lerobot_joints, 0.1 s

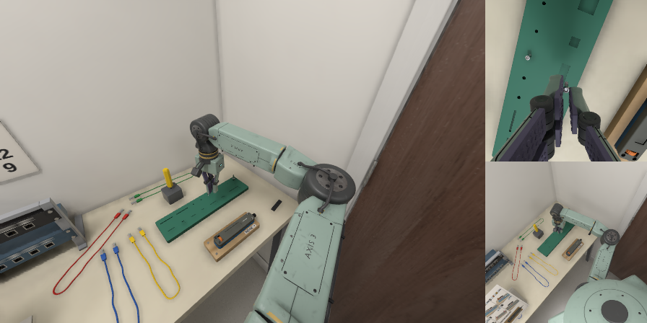R joints 56 99 -82 95 -81 97 -95, 750 -70 103, 1 0 -100, -70 -71 -1, 5. Torso joints 619. Base. Camera 240 -27 566, 79 -25 -57, -30 -95 0
{"j1.pos": 56.0, "j2.pos": 98.8, "j3.pos": -81.7, "j4.pos": 95.3, "j5.pos": -81.1, "j6.pos": 96.8, "j7.pos": -95.2, "grip.pos": 5, "t1.pos": 618.7, "forward.pos": 0.0, "left.pos": 0.0, "turn_left.pos": 0.0}

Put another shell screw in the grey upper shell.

{"j1.pos": 61.6, "j2.pos": 97.5, "j3.pos": -78.6, "j4.pos": 105.9, "j5.pos": -79.4, "j6.pos": 98.8, "j7.pos": -104.4, "grip.pos": 0, "t1.pos": 618.9, "forward.pos": 0.0, "left.pos": 0.0, "turn_left.pos": 0.0}
